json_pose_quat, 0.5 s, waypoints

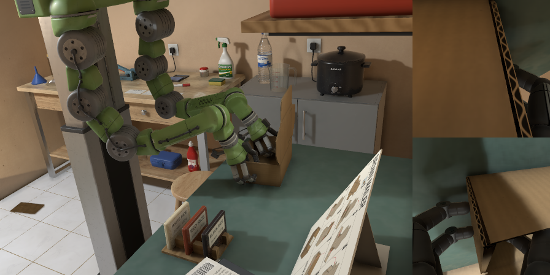R 519 -12 24, 36 26 -90, -11 97 24, 23, tips 19 -20 128, 18 19 126, -18 17 127, -18 -18 128. L 544 188 17, 58 10 -81, -8 99 7, 5, tips 19 12 129, 18 -9 129, -18 -7 129, -18 14 130. Base. Camera 910 -1050 672, -43 81 -41, 90 43 -9
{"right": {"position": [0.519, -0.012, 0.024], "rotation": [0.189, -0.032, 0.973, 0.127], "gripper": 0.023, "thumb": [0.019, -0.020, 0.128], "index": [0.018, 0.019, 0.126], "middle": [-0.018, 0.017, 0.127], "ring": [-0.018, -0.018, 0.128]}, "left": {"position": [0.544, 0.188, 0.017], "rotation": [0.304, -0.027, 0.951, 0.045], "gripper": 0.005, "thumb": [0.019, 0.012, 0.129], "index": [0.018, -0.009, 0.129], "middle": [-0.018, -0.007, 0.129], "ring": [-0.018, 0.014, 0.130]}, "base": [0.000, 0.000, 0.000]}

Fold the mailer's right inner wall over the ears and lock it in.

{"right": {"position": [0.544, -0.019, 0.026], "rotation": [0.301, -0.013, 0.953, 0.022], "gripper": 0.003, "thumb": [0.019, -0.011, 0.125], "index": [0.018, 0.008, 0.123], "middle": [-0.018, 0.006, 0.122], "ring": [-0.018, -0.004, 0.122]}, "left": {"position": [0.542, 0.186, 0.012], "rotation": [0.307, -0.020, 0.951, 0.035], "gripper": 0.000, "thumb": [0.019, 0.003, 0.124], "index": [0.019, 0.001, 0.123], "middle": [-0.017, 0.002, 0.122], "ring": [-0.017, -0.002, 0.122]}}
